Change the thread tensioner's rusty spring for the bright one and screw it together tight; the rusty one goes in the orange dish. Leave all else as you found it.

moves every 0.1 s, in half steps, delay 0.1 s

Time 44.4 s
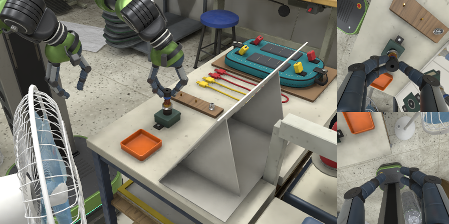C536 R437618443500600500424500435028t500477645i512522647m488522647e359583486 L500632461499600500599501488016t500518644i512484646m488485646e441576541

L498492506502352498500
L498494504502352498500
L498494504502352500500
L496492504502352500500
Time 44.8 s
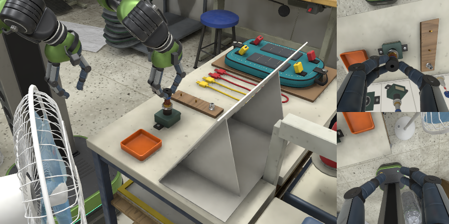C536 R437618443500600500424500435028t500477645i512522647m488522647e359583486 L500632461500600499575501566016t500518644i512484646m488485646e446567528

L496492504502354500500
L496492504504354502500
L496492504502354502500
L496492504502352502500
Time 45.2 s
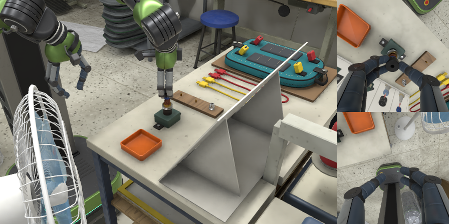C536 R437618443500600500424500435028t500477645i512522647m488522647e359583486 L500632461501600499502501600016t500518644i512484646m488485646e455554517

L496492504502352502500
L496492502500352504500
L496492502500352504500
L496492502498352504500
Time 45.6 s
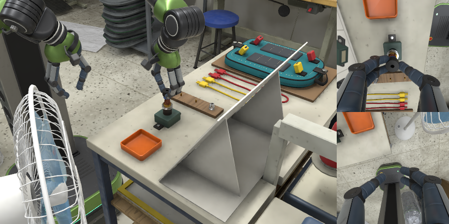C536 R437618443500600500424500435028t500477645i512522647m488522647e359583486 L499632461501600500427501568016t500518644i512484646m488485646e464546515

L496492500498352502500
L496492500498352502500
L498492500498352502500
L498492500498352504500
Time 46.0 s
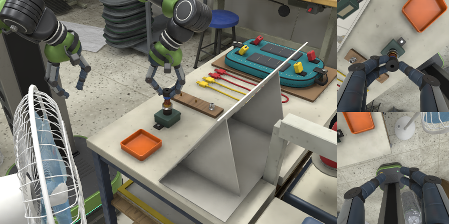C536 R437618443500600500424500435028t500477645i512522647m488522647e359583486 L499632461501600501400501491016t500518644i512484646m488485646e462558527

L498492500496354502500
L498492500496354502500
L500492500496354500500
L500492500496354500500
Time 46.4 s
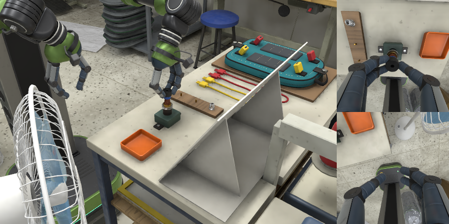C536 R437618443500600500424500435028t500477645i512522647m488522647e359583486 L499632461500600501440501420016t500518644i512484646m488485646e454570539

L500492502496354500500
L500492502496358500500t500482492i500514494m500513495
L500492500496390498500t500493497i500506498m500505498
L500492500496428498500t500501500i500499500m500499500
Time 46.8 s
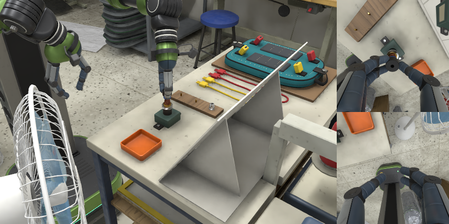C536 R437618443500600500424500435028t500477645i512522647m488522647e359583486 L499632461499600500519500402016t500518644i512484646m488485646e445577547

L500492502498470498500t500502500i500498500m500498500
L498494502500504498500t500503500i500497500m500498500
L498498502502550498500t500504500i500497500m500497500
L498502502502594500500t500505501i500494500m500494500
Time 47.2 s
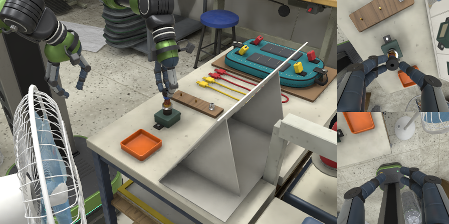C536 R437618443500600500424500435028t500477645i512522647m488522647e359583486 L499631461501600499535499406023t500521644i512481646m488481646e442578548

L498502502500624500500t500503501
L498500502498640500500t500502501
L496496500498644502500
L496496502498644502500t500501500i500499500m500499500
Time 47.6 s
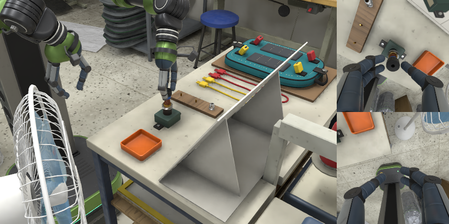C536 R437618443500600500424500435028t500477645i512522647m488522647e359583486 L499632461501600500468501405032t500525645i512476647m488476646e448575545

L496496502500644502500
L496496502500644502500
L496496502500646502500
L496496504502646502500
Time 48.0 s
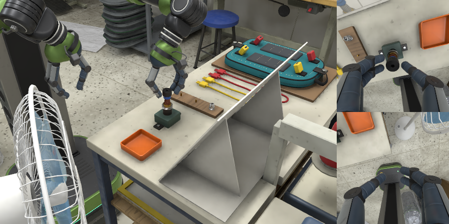C536 R437618443500600500424500435028t500477645i512522647m488522647e359583486 L499632461501600499409501460034t500526645i512475647m488475646e457567535

L496496504502644502500
L496496504502644502500
L496496506502644500500
L496494506504644500500
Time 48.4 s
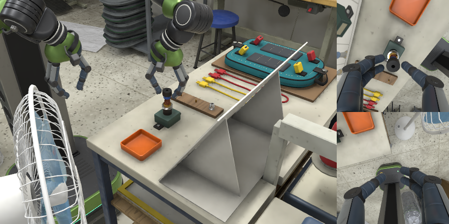C536 R437618443500600500424500435028t500477645i512522647m488522647e359583486 L500632461500600499405501531034t500526645i512475647m488475646e464553522

L496496506504644498500
L496494506502644498500
L498496506502644498500
L498496506502644498500
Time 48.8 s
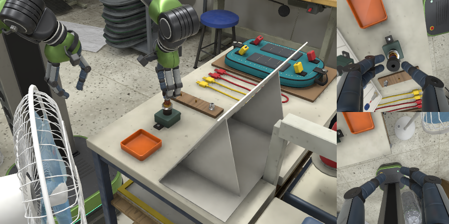C536 R437618443500600500424500435028t500477645i512522647m488522647e359583486 L499632461500600499467501595034t500526645i512475647m488475646e462546514

L500498506502646496500
L500498506502646496500
L500498504502646496500
L500498502500644496500
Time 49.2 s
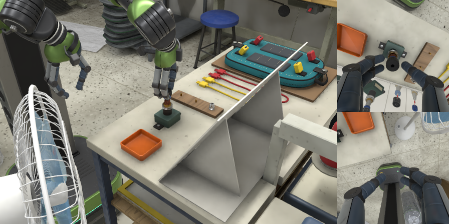C536 R437618443500600500424500435028t500477645i512522647m488522647e359583486 L499632461499600500548501588034t500526645i512475647m488475646e452558520

L500498502500644496500
L500498502498644496500
L500498502498646496500
L500498502498646496500
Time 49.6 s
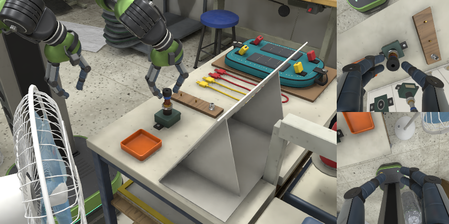C536 R437618443500600500424500435028t500477645i512522647m488522647e359583486 L499632461499600501597501524034t500526645i512475647m488475646e444570532

L500498502496644498500
L500498500496640498500t500497500i500503500m500503500
L502496500496610498500t500488500i500512500m500511500
L502496498494572496500t500495499i500504499m500504499
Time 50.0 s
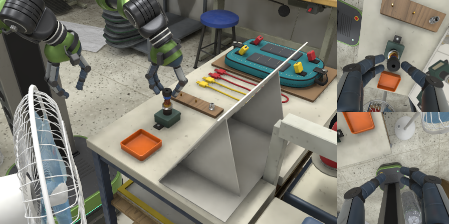C536 R437618443500600500424500435028t500477645i512522647m488522647e359583486 L499632461499600501589501454033t500526645i512476647m488476646e440577544

L500496498496536498500t500487495i500510497m500510497
Lt500481490i500513494m500514494
L498498502498504500500t500479490i500516494m500516494
Lt500479491i500517494m500517494
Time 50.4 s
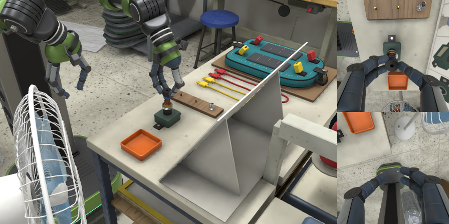C536 R437618443500600500424500435028t500477645i512522647m488522647e359583486 L500632461501600500570499428017t500517643i512483645m488483645e440578547

hold
L498496502
L498496502500480500500
L498498502500438500500
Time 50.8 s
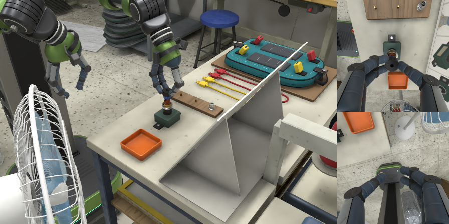C536 R437618443500600500424500435028t500477645i512522647m488522647e359583486 L500632461501600499570499428016t500517644i512484645m488484645e440578547

L498500504500398500500
L498498504500370500500
L498498504500358500500
L498498504500354498500
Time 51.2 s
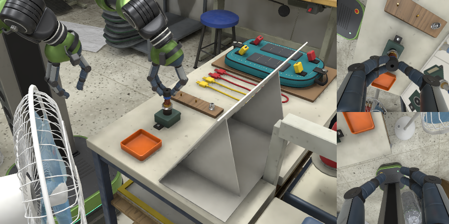C536 R437618443500600500424500435028t500477645i512522647m488522647e359583486 L500632461499600500597500476016t500518644i512485645m488484645e440576543

L498498504502352498500
L498498504502352498500
L498498504502352498500
L498498504502354500500
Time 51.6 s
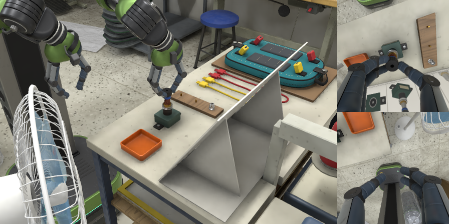C536 R437618443500600500424500435028t500477645i512522647m488522647e359583486 L500632461500600499583501556016t500518644i512484645m488484645e445569530

L498498504502354500500
L498498504502354502500
L498498504502352502500
L496498504502352502500
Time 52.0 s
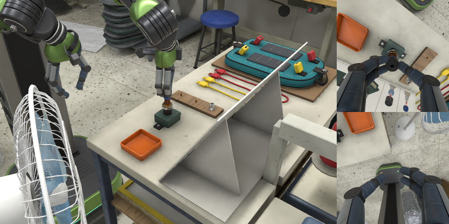C536 R437618443500600500424500435028t500477645i512522647m488522647e359583486 L499632461501600499514501599016t500518644i512484645m488484645e454556519

L496498504502352502500
L496498502502352502500
L498498502500352504500
L498498502500352504500
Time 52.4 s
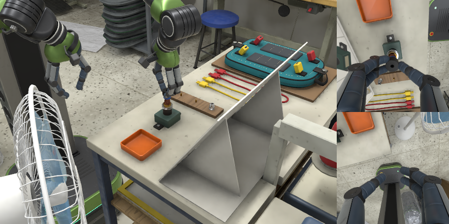C536 R437618443500600500424500435028t500477645i512522647m488522647e359583486 L499632461501600500444501583016t500518644i512485645m488484645e463546514

L498498502498354504500
L498498502498354502500
L498498502498354502500
L498498502498352502500
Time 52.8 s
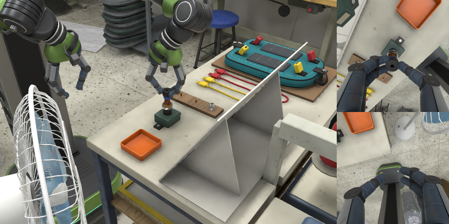C536 R437618443500600500424500435028t500477645i512522647m488522647e359583486 L499632461501600501400501504016t500518644i512485645m488484645e463556524

L498498502498352502500
L498498502496352502500
L498498502496352502500
L498498502496352502500
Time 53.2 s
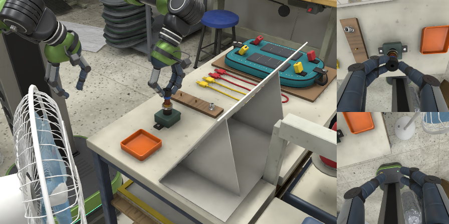C536 R437618443500600500424500435028t500477645i512522647m488522647e359583486 L499632461501600501431501428016t500518644i512484645m488484646e456569537

L500498502496352500500
L500498502496352500500
L498498502496368498500t500487495i500510496m500510496
L498496502496404498500t500498499i500502499m500502499
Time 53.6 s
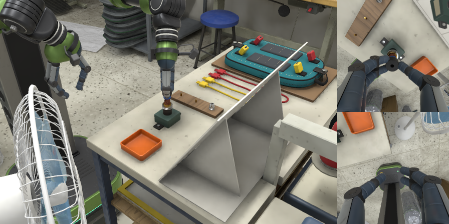C536 R437618443500600500424500435028t500477645i512522647m488522647e359583486 L499632461499600501507501400016t500518644i512484645m488484646e446576546

L498498502496446498500t500501500i500499500m500499500
L498498502498482498500t500502500i500498500m500498500
L498498502500520498500t500503500i500496500m500497500
L498498502500568500500t500504500i500494500m500494500
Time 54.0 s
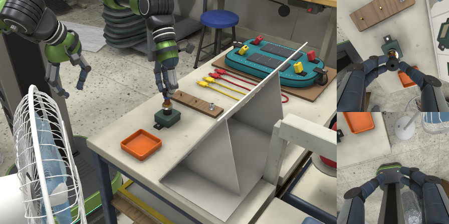C536 R437618443500600500424500435028t500477645i512522647m488522647e359583486 L499631461500600499537499407021t500521644i512482646m488482646e442578548

L498498502500608500500t500505501i500494501
L498498500500632500500m500495501
L498498500498640500500t500502501i500497501
L498498500498644502500
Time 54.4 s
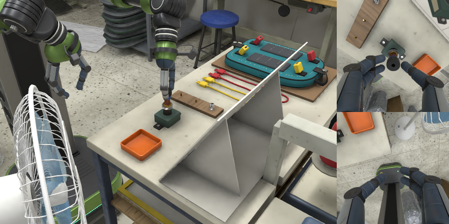C536 R437618443500600500424500435028t500477645i512522647m488522647e359583486 L499632461501600501480501402032t500526645i512476647m488476646e446576546

L498496500498644502500i500499500
L498496502498644502500
L498496502500644502500
L498496502500644502500
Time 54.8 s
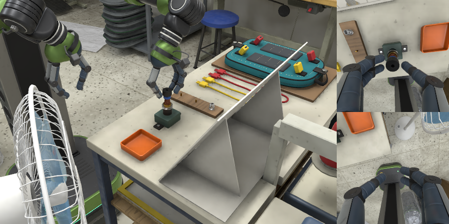C536 R437618443500600500424500435028t500477645i512522647m488522647e359583486 L499632461501600499414501449033t500526646i512475647m488475647e456568537

L496496504502644502500
L496494504502644502500
L496494504502644500500
L496494504502644500500
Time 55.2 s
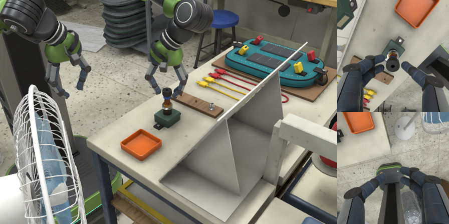C536 R437618443500600500424500435028t500477645i512522647m488522647e359583486 L499632461500600499404500528033t500526646i512475647m488475647e464556524

L496496506502646500500
L498496506502646498500
L498496506502646498500
L498496506502644498500
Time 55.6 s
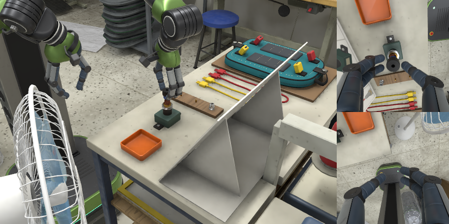C536 R437618443500600500424500435028t500477645i512522647m488522647e359583486 L500632461499600499456501590033t500526646i512475647m488475647e463546515

L498496506502644496500
L500498504502644496500
L500498504502644496500
L502498502500644496500
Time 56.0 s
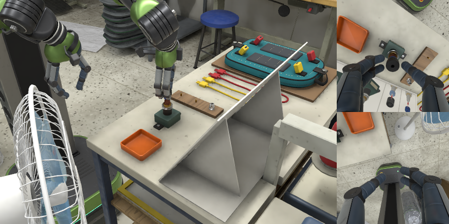C536 R437618443500600500424500435028t500477645i512522647m488522647e359583486 L499632461499600499526501596033t500526646i512475647m488475647e454556519

L500498502500646496500
L500498502500646496500
L500498502498646496500
L500498502498644496500
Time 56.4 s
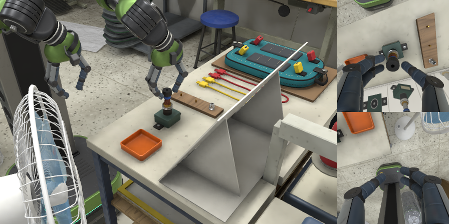C536 R437618443500600500424500435028t500477645i512522647m488522647e359583486 L499632461499600501593501536034t500526646i512475647m488475647e445568530

L500498502496644496500
L500496500496644496500
L502496500496630498500t500493500i500507500m500507500
L502496498494594498500t500495500i500503500m500503500
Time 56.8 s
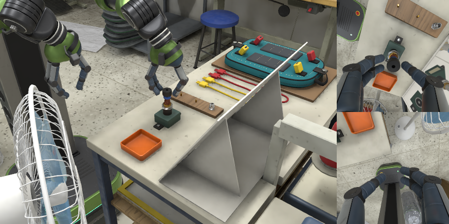C536 R437618443500600500424500435028t500477645i512522647m488522647e359583486 L499632461500600501590501456033t500526646i512475647m488475647e440576542

L502496498494556498500t500491497i500507498m500507498
L500498500496526498500t500495500i500505500m500505500
Lt500501500
Lt500499500i500501500m500501500
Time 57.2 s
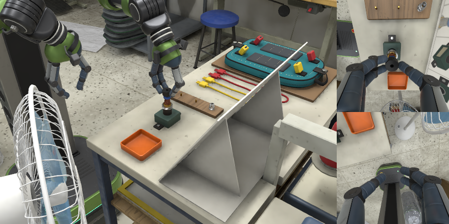C536 R437618443500600500424500435028t500477645i512522647m488522647e359583486 L500631461501600499570499429020t500519645i512482646m488482646e440578547

Lt500489496i500507497m500507497
Lt500479491i500514494m500514494
Lt500477488i500517493m500516493
Lt500478489
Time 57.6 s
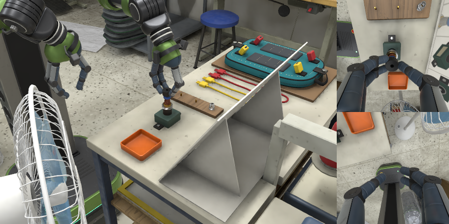C536 R437618443500600500424500435028t500477645i512522647m488522647e359583486 L500632461501600499570499428017t500517644i512483646m488483646e440578547

Lt500478490i500518493m500517493
L496498502m500518493
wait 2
L496500504500456502500
L496500504500412502500
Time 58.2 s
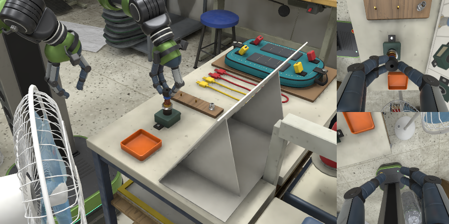C536 R437618443500600500424500435028t500477645i512522647m488522647e359583486 L500632461501600499570499429016t500517644i512484646m488484646e440578547

L496500504500376500500
L496500504500360498500
L496500504500354498500
L496500504502352498500
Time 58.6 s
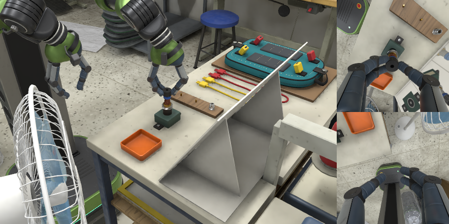C536 R437618443500600500424500435028t500477645i512522647m488522647e359583486 L500632461500600499598500478016t500517644i512484645m488484645e441576541

L496500504502352498500
L496500504502352500500
L496500502502352500500
L496500502502354500500
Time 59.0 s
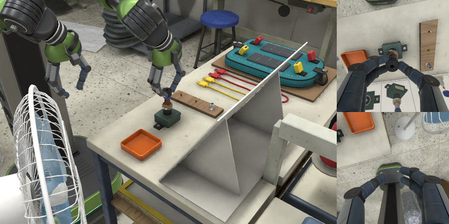C536 R437618443500600500424500435028t500477645i512522647m488522647e359583486 L500632461500600499575501566016t500517644i512484645m488484645e446567528

L496500502502354500500
L496500504502354502500
L496500504502352502500
L496498504502352502500
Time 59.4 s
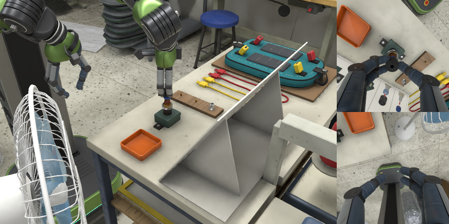C536 R437618444500600500424500435028t500477645i512522647m488522647e359583486 L499632461501600499501501600016t500517644i512484645m488484645e455554517

L496498502502352502500
L496500502500352504500
L498500502500352504500
L498500502498352504500
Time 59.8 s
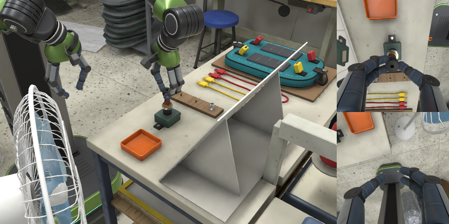C536 R437618443500600500424500435028t500477645i512522647m488522647e359583486 L499632461501600500426501568016t500517644i512484645m488484645e464546515

L498500502498352502500
L498500502498352502500
L498500502498354502500
L498500502498352504500
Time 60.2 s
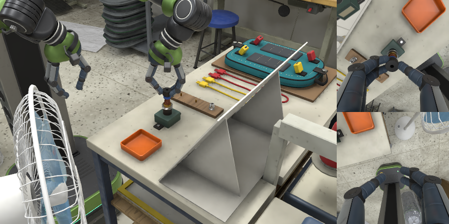C536 R437618443500600500424500435028t500477645i512522647m488522647e359583486 L499632461501600500400501491016t500517644i512484645m488484645e462558527

L498500502498352504500
L498500502498352502500
L498500502498352502500
L498500502496352500500
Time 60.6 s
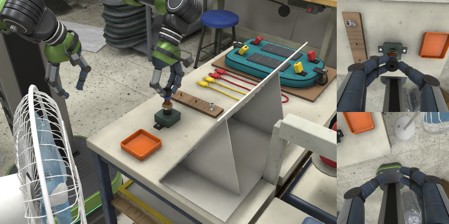C536 R437618443500600500424500435028t500477645i512522647m488522647e359583486 L499631461500600501440501420016t500517644i512484646m488484645e454570539

L498500504496352500500
L498500504496358498500t500482492i500513495m500513495
L498498502496388498500t500493497i500505498m500505498
L496498502496428498500t500501500i500499500m500499500
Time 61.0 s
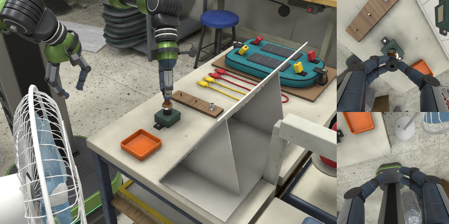C536 R437618443500600500424500435028t500477645i512522647m488522647e359583486 L500631461500600500518500402016t500518644i512484646m488484646e445577547

L498500502498470498500t500502500i500498500m500498500
L498500502498502500500t500502500i500497500m500497500
L498500502500550500500t500503500i500496500m500496500
L498500502502592500500t500505500i500494500m500494500
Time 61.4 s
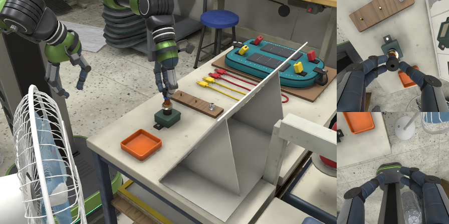C536 R437618443500600500424500435028t500477645i512522647m488522647e359583486 L499631461500600499535499406022t500521644i512481646m488481646e442578548

L498498502500624500500t500506501i500495501m500495501
L498498500498638500500t500504501
L498496500496644500500t500501501
L498496500498646500500i500499500m500499500
